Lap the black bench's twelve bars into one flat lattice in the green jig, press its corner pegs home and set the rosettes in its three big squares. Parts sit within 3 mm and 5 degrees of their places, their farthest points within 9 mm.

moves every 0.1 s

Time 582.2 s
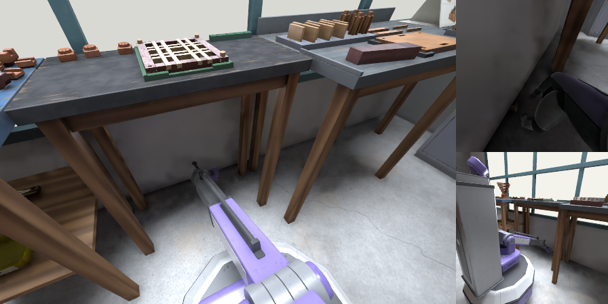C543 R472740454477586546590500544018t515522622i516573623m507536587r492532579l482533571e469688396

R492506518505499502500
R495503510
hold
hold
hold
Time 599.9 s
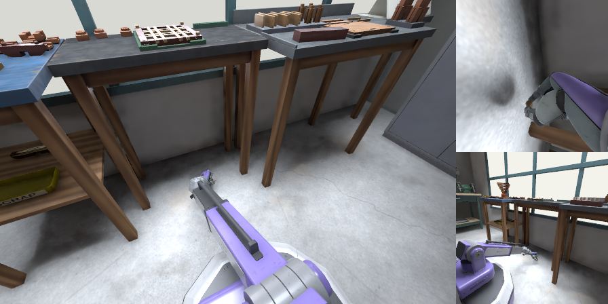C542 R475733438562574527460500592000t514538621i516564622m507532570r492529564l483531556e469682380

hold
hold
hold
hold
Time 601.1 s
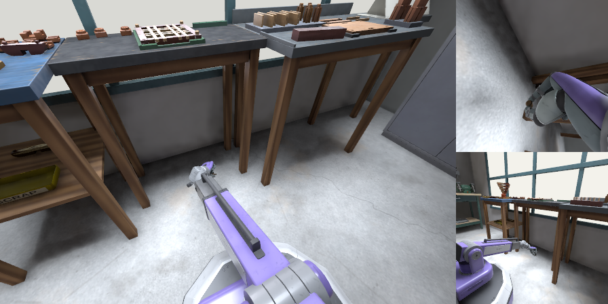C543 R482708427545587520475490596000t514538621i516564622m507532570r492529564l483531556e480658370

R505442486500511513500t503513495i502489497
R506443486499511513500t503515494i502486497
R506442485499512513500t503516493i502484496
R506443485498512513500t503518492i502482495
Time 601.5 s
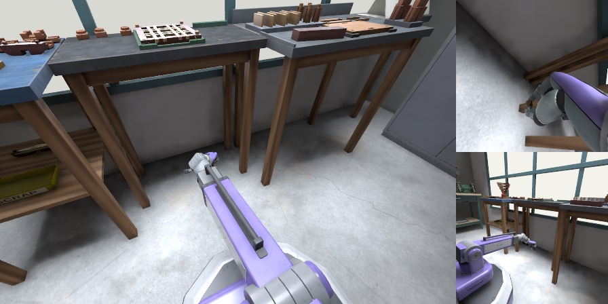C543 R483685421531594514493488599000t514539621i516564623m507532570r492529564l483531556e485636364

R506442485498512513500
R506443486497511512500t503520492i503479494
R506443486497512512500
R506444486497512512500
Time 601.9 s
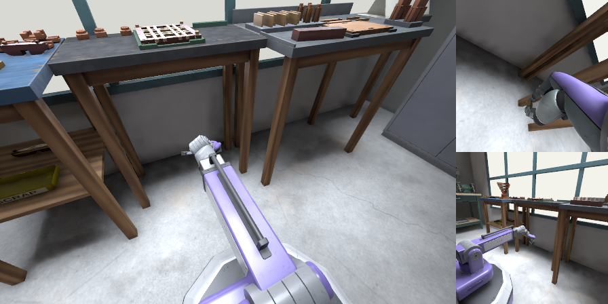C543 R485661415515599507511492599000t514540622i515564622m507532570r492529564l483531556e489615361

R505449487497511511500
R505455489496509509500
R504466492496507506500
R503476494498505504500
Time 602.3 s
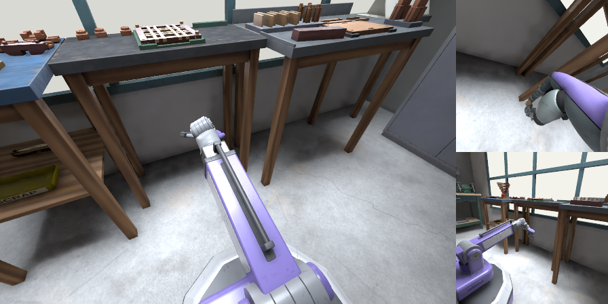C543 R486645410503600502524498597000t513539622i516563622m507532570r492529564l483531556e492599359

R502488497499503502500t504521490
R501495499t503515494i502487497
Rt502510496i501492498
hold
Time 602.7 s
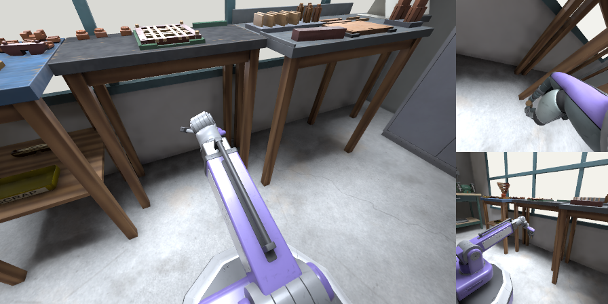C543 R487640409500600500528500596000t514539622i516563622m507532570r492529564l483531556e493596359

hold
Rt502509497
hold
R500500500
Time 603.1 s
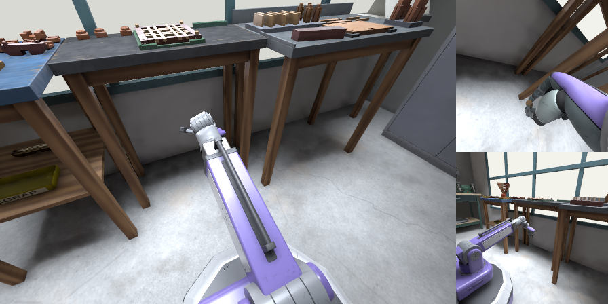C543 R487640409500600500528500596000t514539622i515564622m507532570r492529564l483531556e492596359

hold
hold
R501500500
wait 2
R500498500
R500495500e500495500
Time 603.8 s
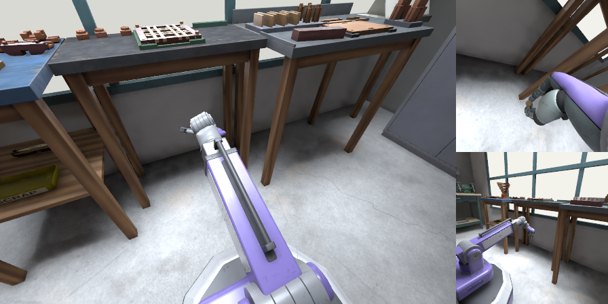C543 R487640409500600500528500596000t514539622i515564622m507532570r492529564l483531556e492596359

R500490499
R500485499e501486500
R501481500e501481500
R501475500e500476500
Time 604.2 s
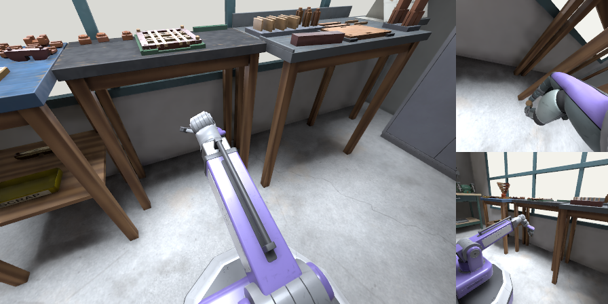C543 R482642411500600500527500596000t514539622i515564622m507532570r492529564l483531556e488597361

R500472500e500473500
R500473500e500474500
R500476500e501477501
R501478500e501478500
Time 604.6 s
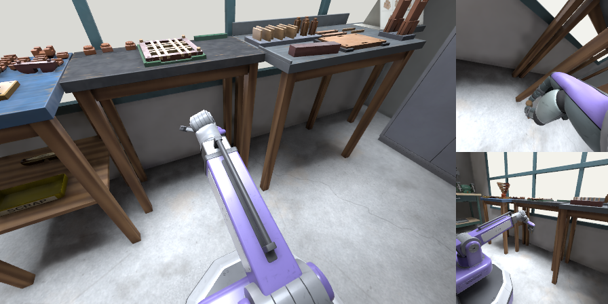C543 R482636411500600500527500596000t514539622i515564622m507532570r492529564l483531556e488591361

R500476500e500477500
R500479500e500479500
R500479500e500479500
R501477500e500477500
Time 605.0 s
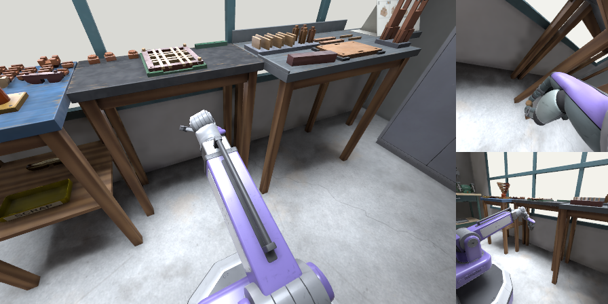C543 R482638411500600500527500596000t514539622i515564622m507532570r492529564l483531556e488594361

R501476500e501476500
R501476499e501477500
R500476499e500477500
R500474500e500475500
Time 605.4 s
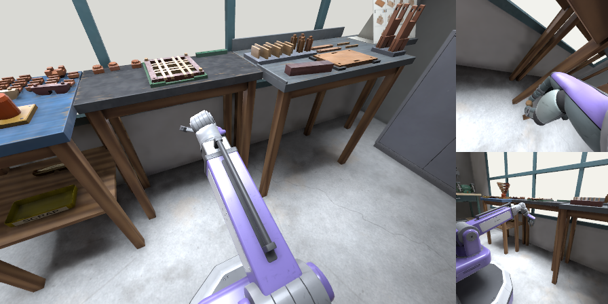C543 R483639412500600500528500596000t514539622i515564622m507532570r492529564l483531556e489595362

R500478500e500479501
R501479500e501479500
R501478500e501478500
R501476500e500476500
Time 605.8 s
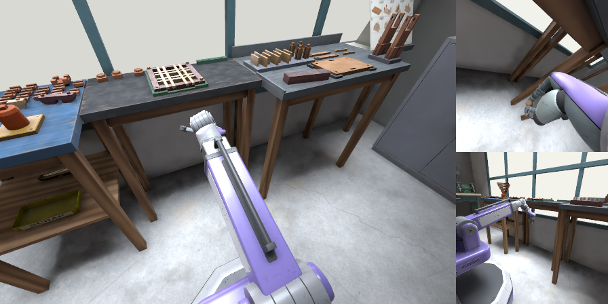C543 R483638411500600500528500596000t514539622i515564622m507532570r492529564l483531556e489595361

R500475500e500475500
R500475500e500476500
R500480500e501480500
R501480499e501481500
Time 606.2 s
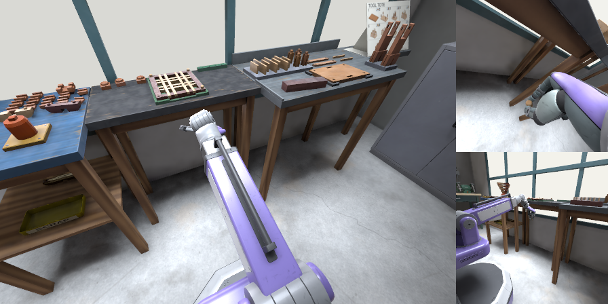C543 R483637409500600500527500596000t514539622i515564622m507532570r492529564l483531556e489593359

R501480499e501480499
R501482500e500482500
R500487500e501486500
R500492500
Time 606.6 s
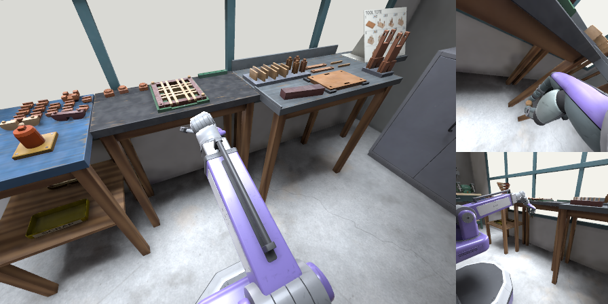C543 R479640408500600500528500596000t514539622i515564622m507532570r492529564l483531556e485596358

hold
hold
hold
hold
R501498500
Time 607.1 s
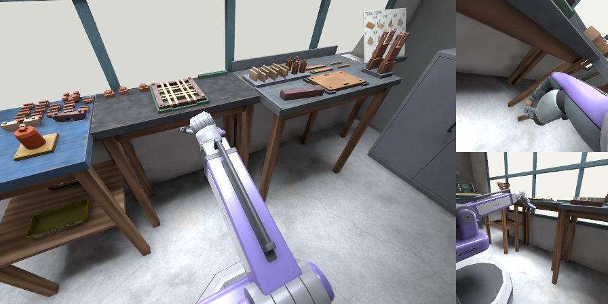C543 R479641408500600500528500596000t514539622i515564622m507532570r492529564l483531556e485597358

R501495500t502510496e501495500
R501490500e501490500
R500486500e500486500
R500481499e500482500
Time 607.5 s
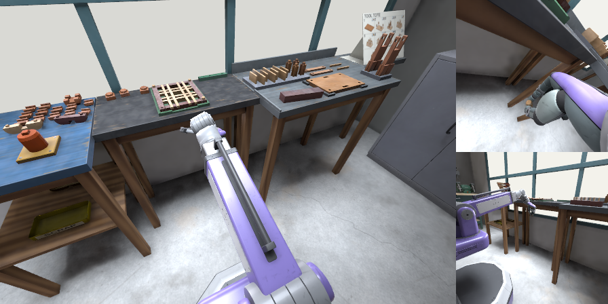C543 R484640406500600500528500596000t514539622i515564622m507532570r492529564l483531556e490596356

R500476499e500477500
R501472500e501473500
R501472500e501474501
R501476500e501477500
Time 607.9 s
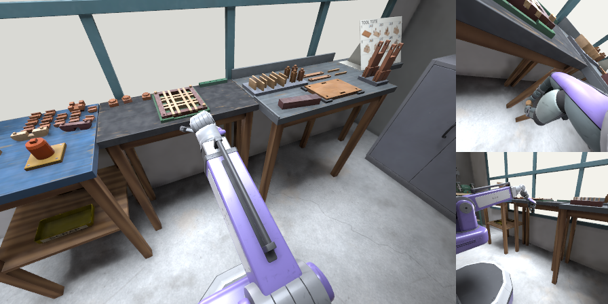C542 R486636412500600500527500596000t514539622i515564622m507532570r492529564l483531556e492592362

R500480500e501480500
R500480500e500480500
R501477500e500478500
R501480499e501480500
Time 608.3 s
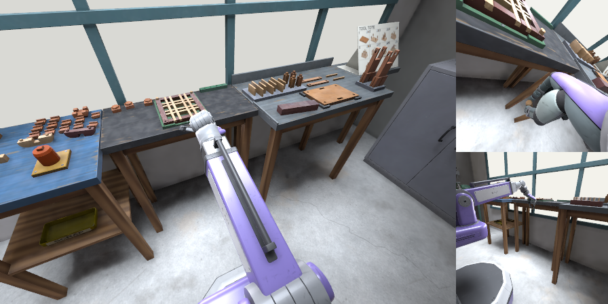C543 R483638408500600500528500596000t514539622i515564622m507532570r492529564l483531556e488594358

R501477499e501478500
R500475500e500476500
R500480500e500481501
R501482500e500482500
